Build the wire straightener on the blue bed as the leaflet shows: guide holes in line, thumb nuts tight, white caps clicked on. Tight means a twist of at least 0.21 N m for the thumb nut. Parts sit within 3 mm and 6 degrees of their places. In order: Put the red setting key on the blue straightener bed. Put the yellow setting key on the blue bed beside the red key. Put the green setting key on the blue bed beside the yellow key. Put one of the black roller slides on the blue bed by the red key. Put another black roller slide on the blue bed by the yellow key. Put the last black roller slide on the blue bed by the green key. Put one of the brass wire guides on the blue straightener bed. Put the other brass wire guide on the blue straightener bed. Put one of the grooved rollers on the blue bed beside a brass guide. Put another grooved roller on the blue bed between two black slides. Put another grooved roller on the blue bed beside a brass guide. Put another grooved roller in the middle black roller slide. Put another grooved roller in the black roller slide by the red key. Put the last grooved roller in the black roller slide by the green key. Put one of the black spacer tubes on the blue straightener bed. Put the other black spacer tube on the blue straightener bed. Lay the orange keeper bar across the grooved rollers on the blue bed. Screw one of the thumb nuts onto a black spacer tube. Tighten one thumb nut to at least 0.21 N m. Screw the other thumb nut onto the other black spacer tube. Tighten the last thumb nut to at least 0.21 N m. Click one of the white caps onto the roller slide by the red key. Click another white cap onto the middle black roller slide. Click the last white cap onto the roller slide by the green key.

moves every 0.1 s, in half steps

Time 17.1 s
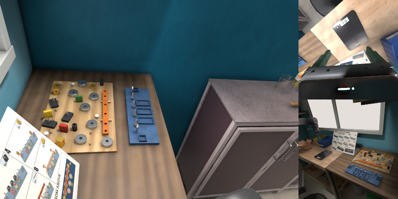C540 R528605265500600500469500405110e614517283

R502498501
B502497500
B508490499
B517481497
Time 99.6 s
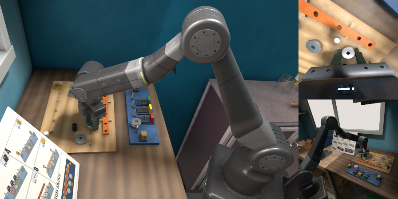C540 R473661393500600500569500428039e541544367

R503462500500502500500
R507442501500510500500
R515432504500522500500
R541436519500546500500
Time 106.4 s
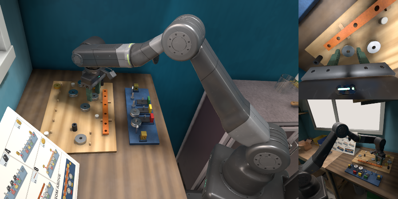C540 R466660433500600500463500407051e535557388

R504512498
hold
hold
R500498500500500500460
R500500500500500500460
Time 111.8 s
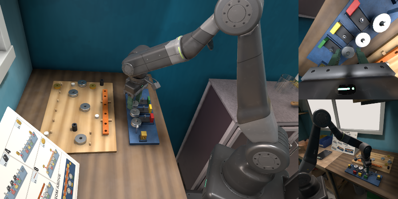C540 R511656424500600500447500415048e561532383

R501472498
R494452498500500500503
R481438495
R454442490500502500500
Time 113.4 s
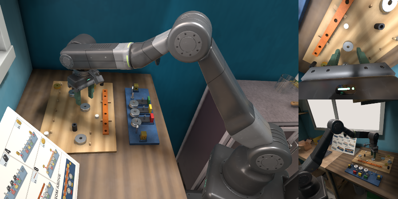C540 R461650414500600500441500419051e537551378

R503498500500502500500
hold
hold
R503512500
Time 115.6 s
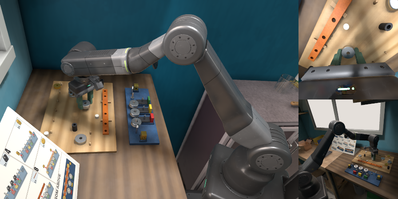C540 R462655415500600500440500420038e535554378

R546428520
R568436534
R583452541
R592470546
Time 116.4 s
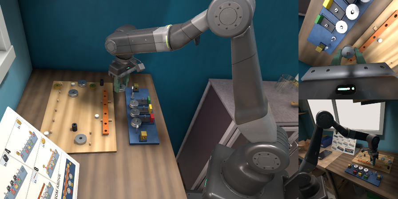C540 R495642431500600500440500420038e558535384

R583510538
R561514527
R537516518
R518510507
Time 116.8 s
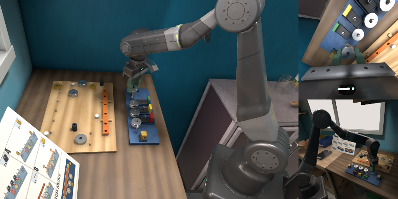C540 R508646438500600500440500420038e563532387

hold
hold
hold
R500506497
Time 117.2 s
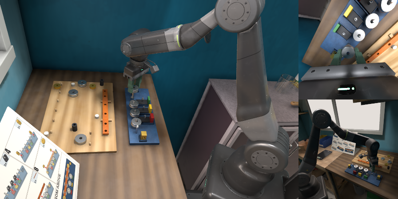C540 R509646438500600500440500420038e563532387

R500514497
R501516498502498501500
R501514498
R501514498
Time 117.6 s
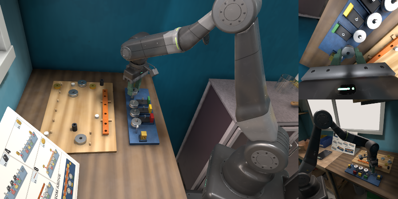C540 R509650438500600501441500419038e562533388

R501514498
R501518498
R501520498
R501520498
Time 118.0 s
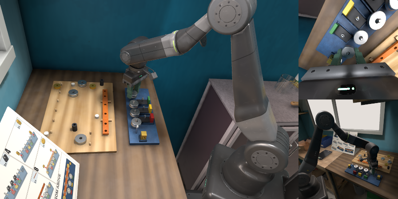C540 R508654438500600501441500419038e560535389

R503518500
R501510498
R501502498
hold
hold
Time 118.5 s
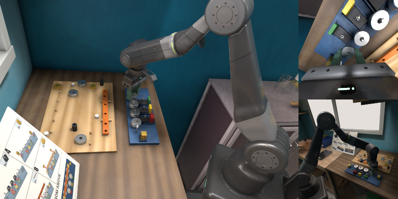C540 R508656438500600501441500419038e559536390

R501500498499500502510
hold
hold
hold
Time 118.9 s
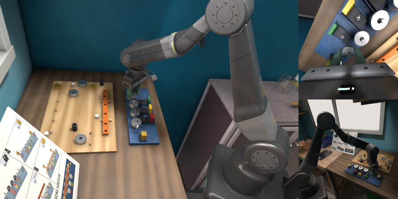C540 R508657438499600500441500419048e559536390

hold
hold
R501488498
R501474498
R501456498
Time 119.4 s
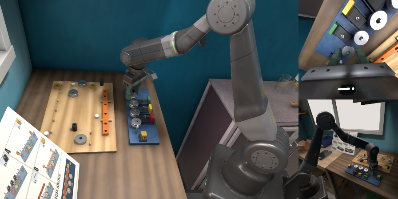C540 R508654438499600500441499419048e560535389

R501442498
R490440481500496500503
R470452451501490498500
R454466427501484498500
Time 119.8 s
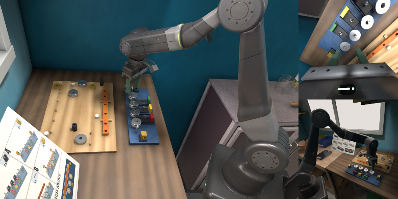C540 R506643433499600500444500417048e564531384

R447480414500480500500
R447490411500480500500
R447496411500480500500
R444498411499480502500
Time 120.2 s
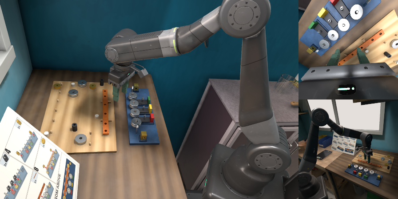C540 R495641417500600501455501411051e560531375

R444500411499480502500
R447506411498480499500
R447508411498480499500
R446512412499480502500
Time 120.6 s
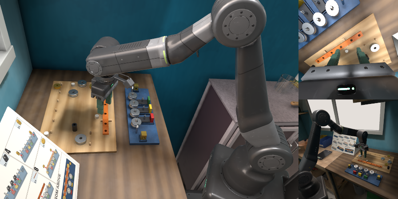C540 R482642396501600500470500405051e554533367

R446514412499480502500
R447518417500480500500
R454524424500482500500
R465528442499486502500
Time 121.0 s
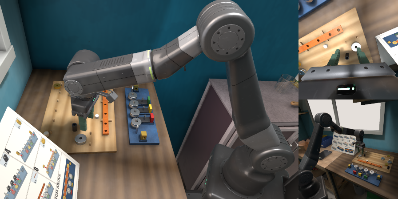C540 R470646379501600501484501401051e546539359

R478526464499490502500
R490520481
hold
hold
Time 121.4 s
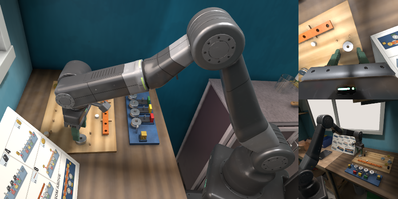C540 R466650373500600500489500401051e543542357

hold
hold
hold
R503500503
hold
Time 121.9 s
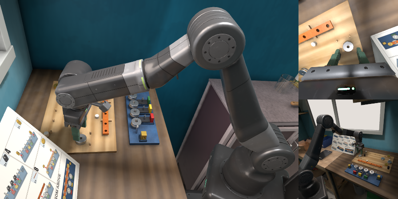C540 R467650374500600500489500401051e543542357

hold
hold
R503512500
R504526501
R503536500
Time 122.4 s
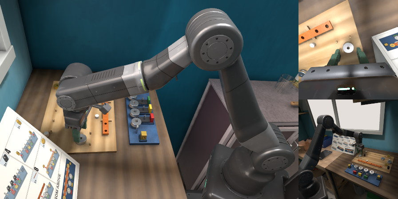C540 R467653374500600500489500401051e542543357

R502536501
R503532500
R503524500
R503512500
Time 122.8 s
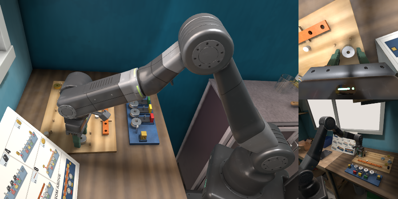C540 R467660374500600500488500401051e539546357

hold
hold
R502498501500500500460
R502498501500500500460
R502498501500500500460
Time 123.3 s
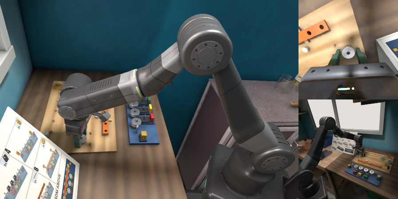C540 R467661374500600500489500401038e539546357

R502498501500500500462
R502496501
R503480500
R504460501
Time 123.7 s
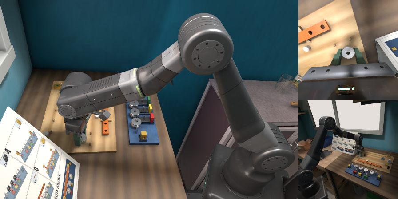C540 R467659374500600500489500401038e539545357

R509440505
R518430515500498500500
R541434535500494500500
R564448554500492500500
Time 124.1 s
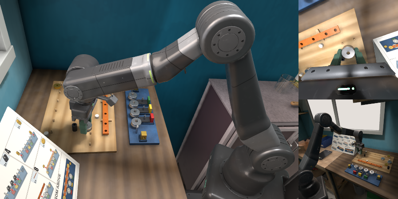C540 R473646379500600500491500400038e547538359

R578464566500494500500
R583476570500494500500
R584486571500492500500
R584490571500492500500
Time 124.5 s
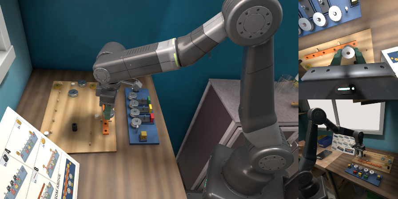C540 R490641393500600500497500400038e559530365

R583496570500492500500
R584500568501494498500
R585504569501494498500
R583506570501492498500
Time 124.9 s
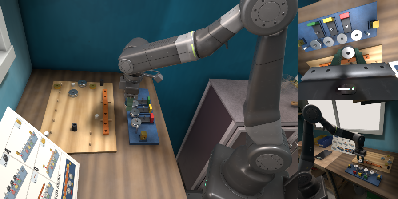C540 R508642408500600500502500400038e569525371

R578512566500492500500
R570518556500494500500
R552520541
R532518524501498498500
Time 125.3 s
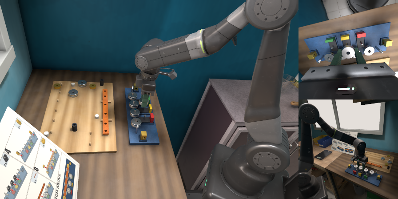C540 R521646419500600499505499400038e573524376

R512510510
R504502501
hold
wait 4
R501498496
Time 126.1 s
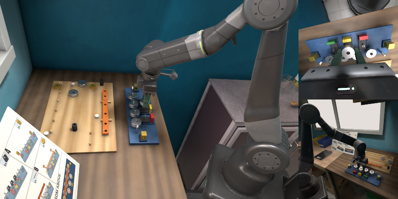C540 R521647419500600500506500400038e573524377

hold
R501498498
hold
hold
R501506498502500501500
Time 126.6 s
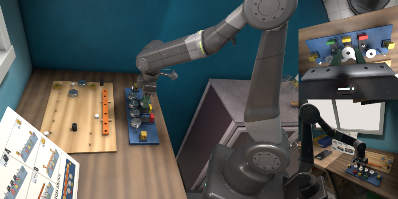C540 R521647419500600500506500400038e573524377

R501512498
R501514498
R503510500
R503510500
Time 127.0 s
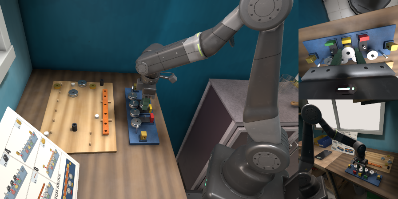C540 R521650419500600500506500400038e571525378

R500510500
R500510500
R501508498
R504506498
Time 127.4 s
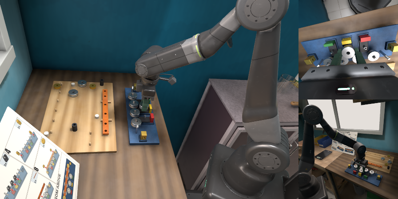C540 R521652419500600500506500400038e570526378

hold
hold
R501504498
R500502500
R500502497
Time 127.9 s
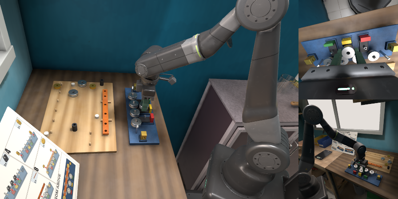C540 R521652419500600500506500400038e570526378

hold
R503502497
R504502495
R505502497
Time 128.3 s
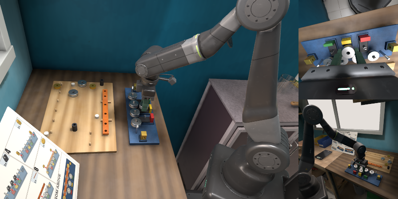C540 R521652419500600500506500400038e570526378

R506502500
hold
R503500503
R500498503
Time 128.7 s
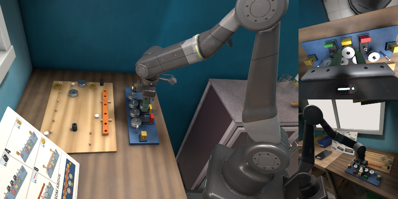C540 R522653419500600500506500400038e570526379

R499498502
R498498499
hold
R500498497
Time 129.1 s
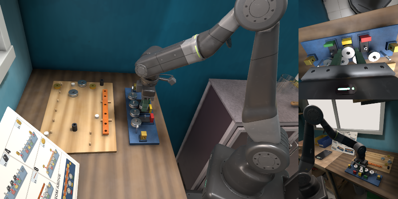C540 R521653420500600500506500400038e570526379

R503500497
hold
hold
hold
R501506498
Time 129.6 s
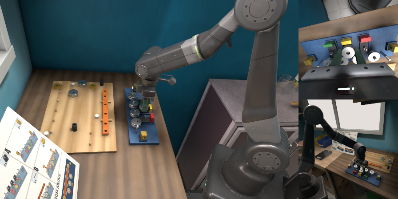C540 R521653419500600500506500400038e569526379

R501514498
R501516498
R503512500
hold
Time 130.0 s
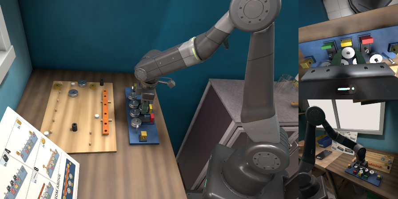C540 R521656419500600500506500400038e567528380

hold
R501500498
hold
R501500498500500500510
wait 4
